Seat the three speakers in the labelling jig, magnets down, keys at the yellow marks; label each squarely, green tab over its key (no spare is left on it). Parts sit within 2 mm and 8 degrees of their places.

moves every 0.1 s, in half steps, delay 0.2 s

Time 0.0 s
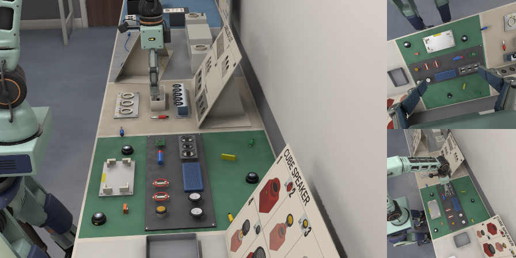C528 R475657607499600500494500600138e397554584

hold
B500502500
B499508500
B498516500
B497523500
B497529500
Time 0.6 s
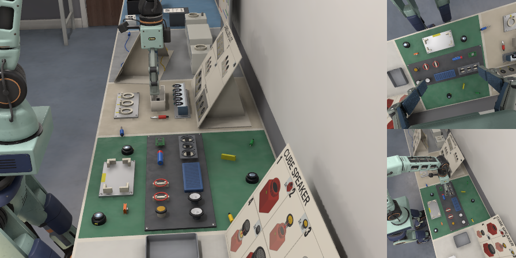C528 R474657610499600500494500600138e397554587

B496532500
B496532500
B496530500
B497527500
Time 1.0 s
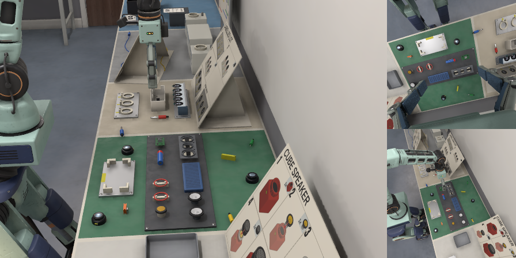C528 R472657623499600500494500600138e394554600

B498520500
B499513500
hold
hold
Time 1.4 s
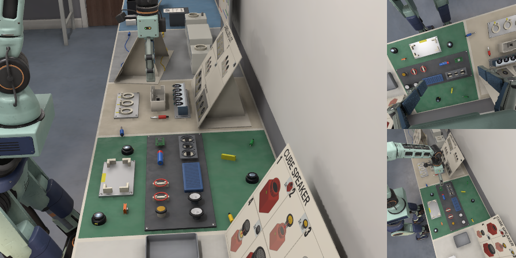C528 R470657633499600499494500600138e393554610

hold
R508502497496492498460 B500501500
R518506491492482496460
R540516480482466493460
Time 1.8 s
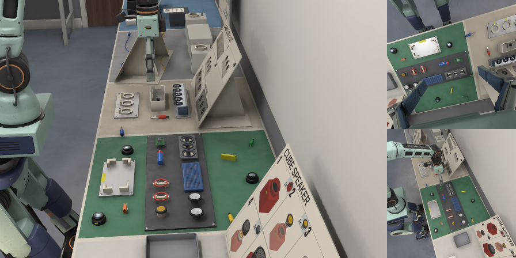C528 R471657632500600499492501600138e393554610

R557524466476450491460
R574532459468438491460
R583538454465434494460
R592546450460432498462
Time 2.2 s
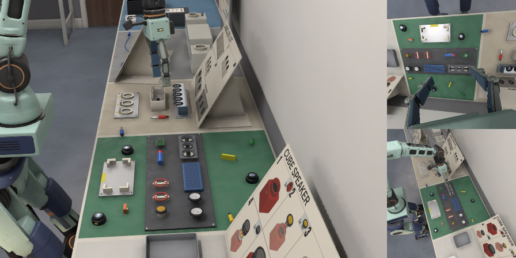C528 R482662626508598483459518589091e401556613

R593548447459434499500
R594550448454434502500
R592552450452436506500
R591556451452440509500
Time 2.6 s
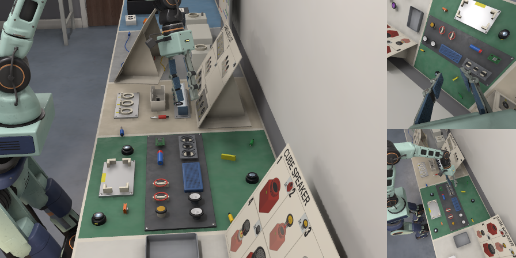C528 R502672615521590462422539550053e416563619

R590558449451442512500
R588560453451446515500
R585564453449450516500
R583572454446452518500
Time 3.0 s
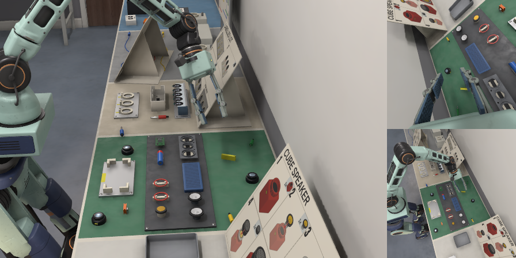C528 R521684605532576444407538498053e432576626

R577576459450458520500
R564578466455464520500
R553576470459470516500
R537568479470478513500
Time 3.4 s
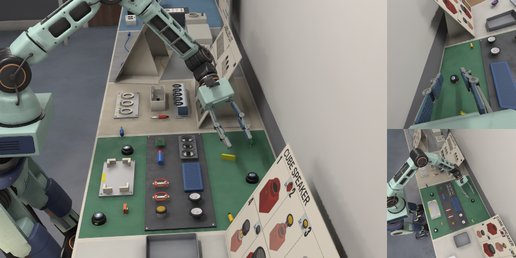C528 R537701596540559430410514459053e447597634

R523556487480486507500
R511536494491492502500
R503522498497496500500
hold
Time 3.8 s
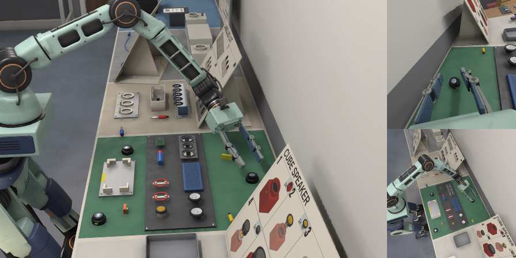C528 R543713593545550426414500448053e453612637

R500504500500500500500
R500500500
hold
hold
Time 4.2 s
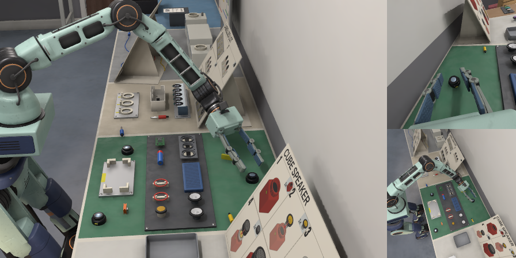C528 R543714593545550426415500448053e453613638

hold
R500506500
R502514499
R503524498
R504530495
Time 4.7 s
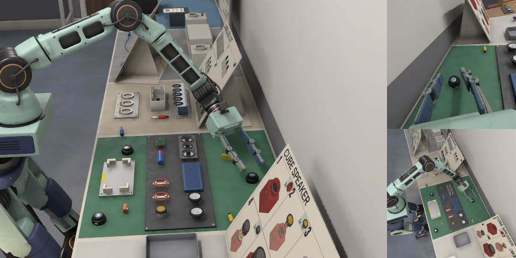C528 R543715592545550426415500448053e454615638

R501532494
R502528496
R503520498
R502512499
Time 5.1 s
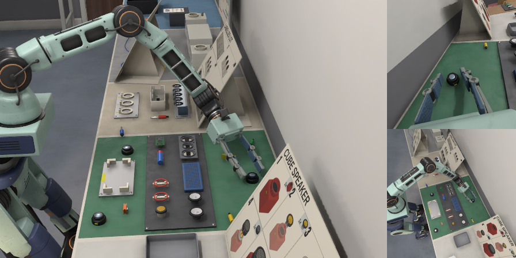C528 R543721591545550426415500448053e455620638

hold
R500500500
hold
hold
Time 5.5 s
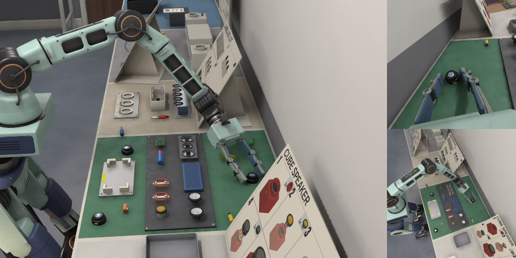C528 R544723591545550426415500448053e455621638

R500500500500502500460
R500500500500502500460
R500500500500500500460
R500500500500498500460
R500500500500500500461
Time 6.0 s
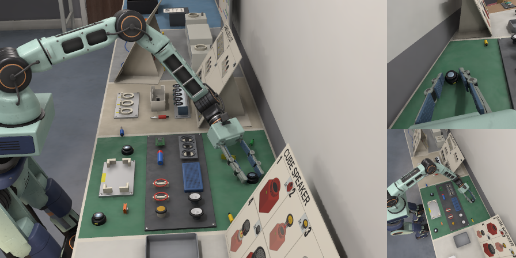C528 R544723591545550426414500448039e456621638

hold
R500498500
R501490502
R496476508507500502500
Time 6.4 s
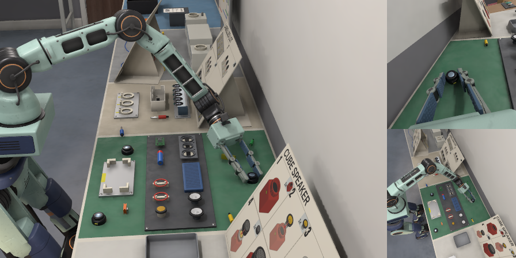C528 R544723591544550426414500448038e456621638

R488458517513500507500
R476444534524500512500
R463440554536500518500
R452444569545500523500
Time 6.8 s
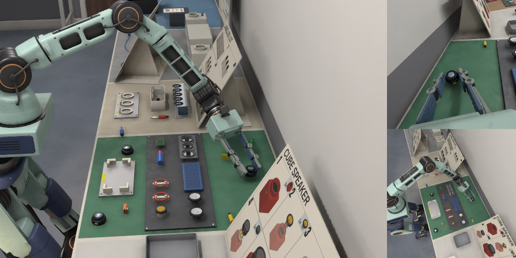C528 R541715595543559431415501448038e453609634

R445452580551500527500
R441466588555500529500
R440476593555502529500
R440484593553502530500
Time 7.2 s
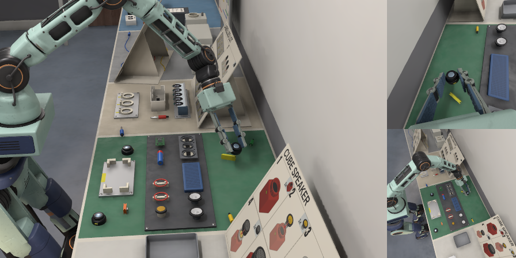C528 R530705612530586458414505449038e445588619

R440492593553500530500
R438498593556500530500
R437502596556500530500
R439508595554502532500
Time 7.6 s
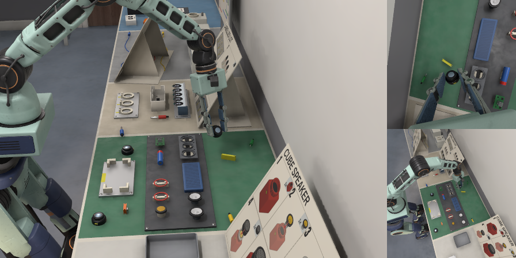C528 R516703632510599494413506452038e444584604

R439514595553502533500
R439520592554500532500
R438526593554500532500
R443536587551502531500
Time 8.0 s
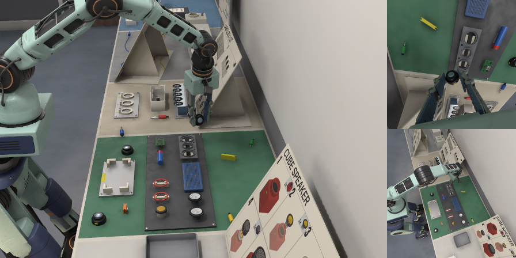C528 R503705652488594531411504454038e448592591

R450546579547502529500
R459552564542500526500
R466554548536500520500
R479548531523502513500
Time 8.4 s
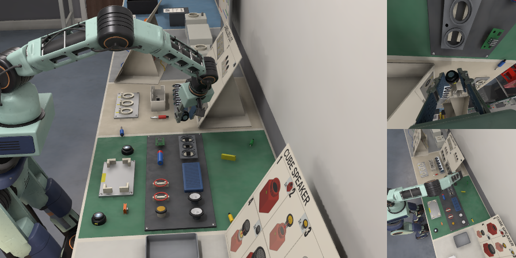C528 R492714669470574560411501455038e456613580

R489538516512502506500
R493528508505500504500
R497518502
R498508501
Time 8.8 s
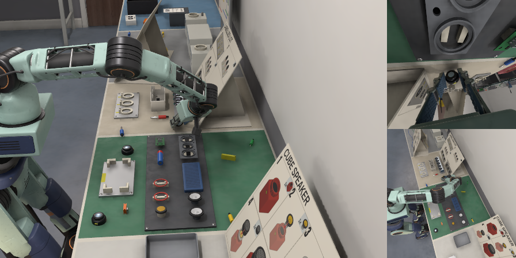C528 R489722674466564569410500456038e459626578

hold
hold
R498510501500500500515
hold
R498506501497500500500
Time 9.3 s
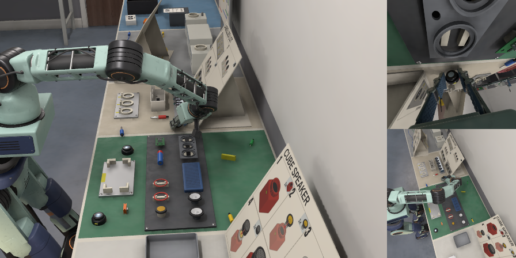C528 R489722674466564569410500456038e459627578

hold
R500500500
R500494500496500498500
R500480500485500494500
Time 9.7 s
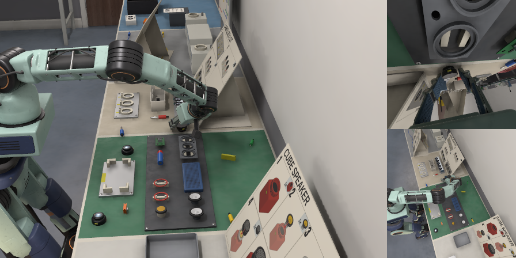C528 R489723674466564569410500456052e459627578

R500468497473500488500
R502466499463500481500
R502474499453500478500
R502482499449500476500
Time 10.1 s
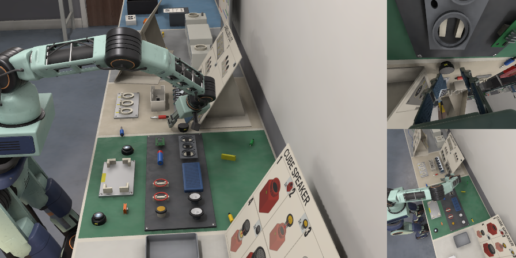C528 R489718674471575559410500456053e457611585

R503488498448500474500
R502494496448500474500
R500500497451500475500
R503504498460500480500
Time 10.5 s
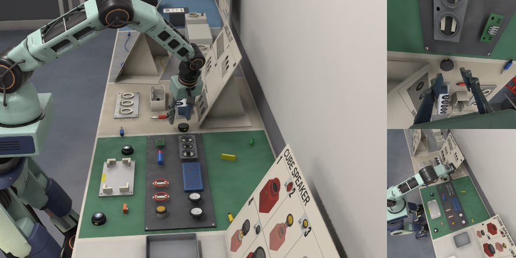C528 R489715673486595527410500456053e449591610

R502506499472500486500
R503506498481500492500
hold
hold
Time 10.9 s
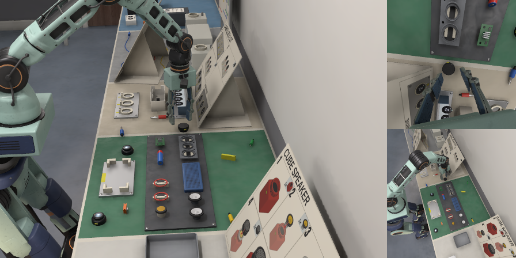C528 R490716672499600502410500456053e443587626

hold
hold
hold
R503506498500496500500
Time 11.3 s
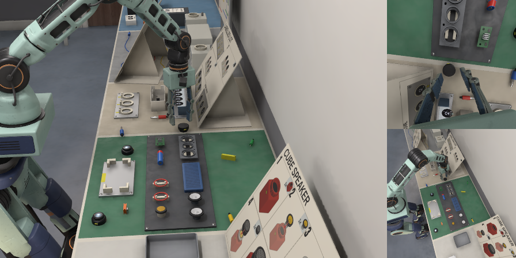C528 R490716672500600500410500456053e443587627

R508510494
R511516494500496500500
R509520496500496500500
R505518496
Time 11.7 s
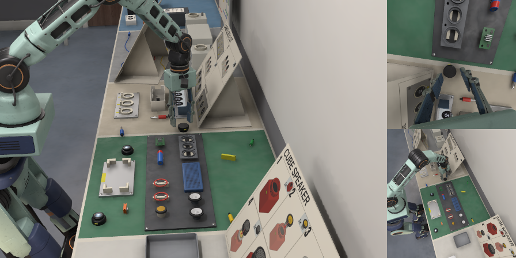C528 R491718671500600500411500454053e444589626

R502512499
hold
R500502500
hold
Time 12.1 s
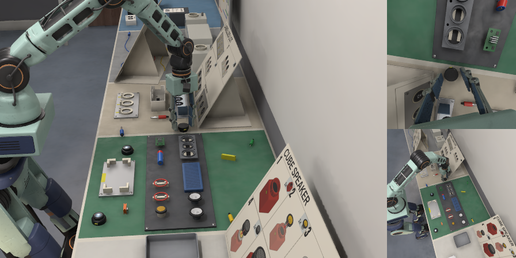C528 R492721671499600500412499453053e445591627

hold
R500498500500500500460
R500498500500500500460
R500500500500500500460
R500500500500500500460
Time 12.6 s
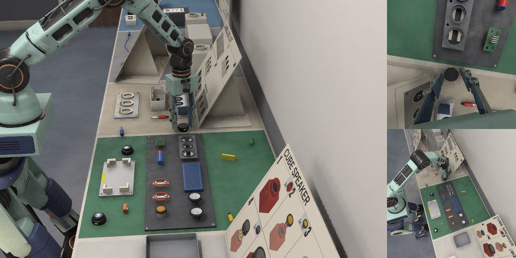C528 R492720671500600500412499453043e445591626

R500500500500500500490
R500500500500500500490
R500500500500500500490
R500494503500502500500
R495484506500506500500
R483468521500516500500
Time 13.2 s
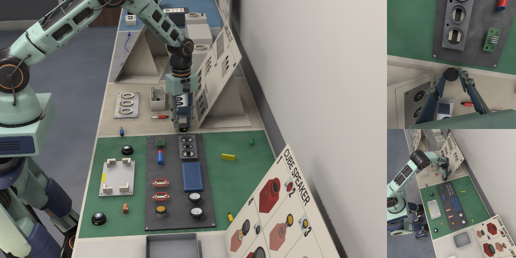C528 R492720671500600500412499453038e445591627

R468458537500530500500
R451456560500546500500
R437460579500558500500
R428468590501564502500
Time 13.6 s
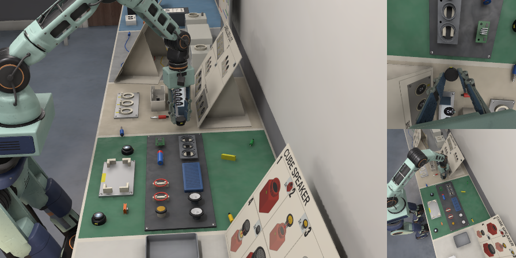C528 R487713677500600500405500469038e439585631

R421476598501568502500
R420486599501570502500
R421492598501568502500
R420496599501568502500
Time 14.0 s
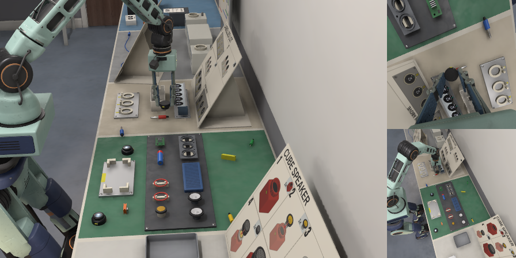C528 R471707696500600500401500517038e427581645

R418502598500568500500
R420506599500570500500
R423510597503568500500
R428516587503564500500
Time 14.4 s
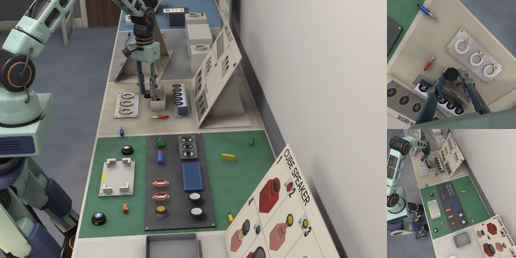C528 R454707718500600500423500564038e416584660

R435520580501560502500
R450522563500550500500
R462522546502538499500
R478518527503522500500
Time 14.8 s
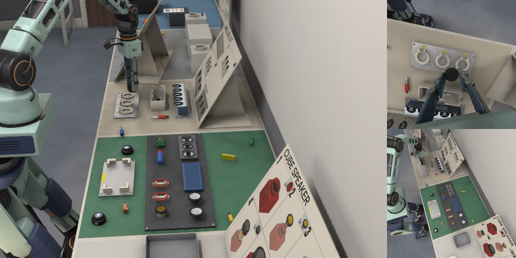C528 R439710736500600500460500592038e407591672

R491514512503510500500
R498506504500504500500
R498500501500502500500
R500500500
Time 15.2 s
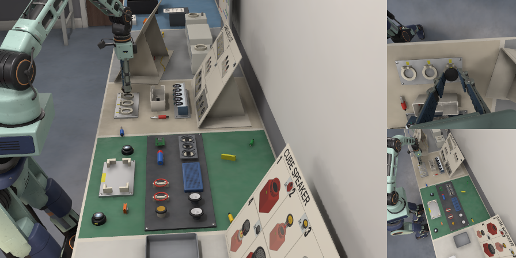C528 R435714741500600501474499596038e405594675

hold
hold
hold
R502504499
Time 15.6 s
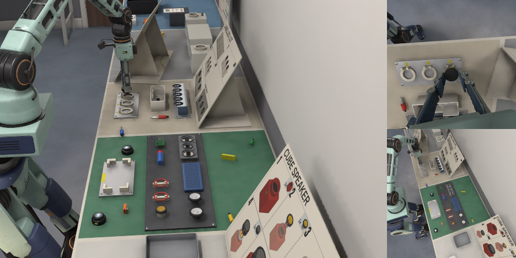C528 R435714741500600501474499597038e405594675

R505510496
R506518495
R503522498
R502520499
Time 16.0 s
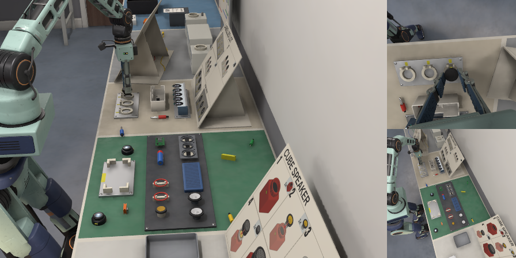C528 R436716740500600501474499597038e405595675

R500512500
hold
hold
R500504500500500500515
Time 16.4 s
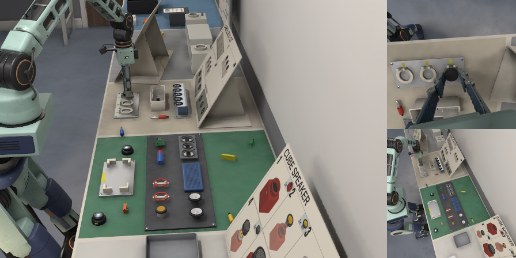C528 R436719740500600501474499597038e406596676

hold
hold
hold
hold
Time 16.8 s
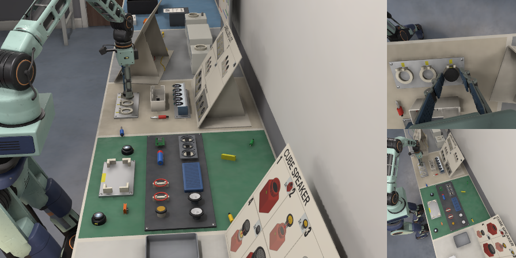C528 R436719740500600501474500597053e406597676

hold
R500496500
R500488500
R500478493498504501500
R499466483497508502500
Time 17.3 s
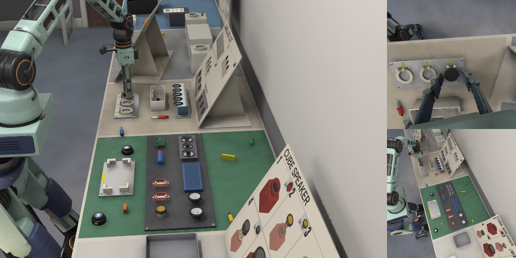C528 R436718740500600501474499597053e406596675

R501458459495518504500
R502458430492530506500
R504464404488540507500
R504472386484546509500
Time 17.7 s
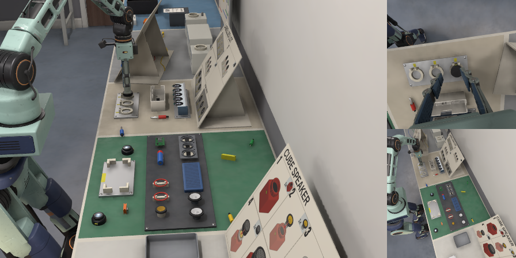C528 R436710731497600497488502599053e405588670

R504478376483548508500
R503484372483548508500
R502488370480548507500
R502492370479548506500
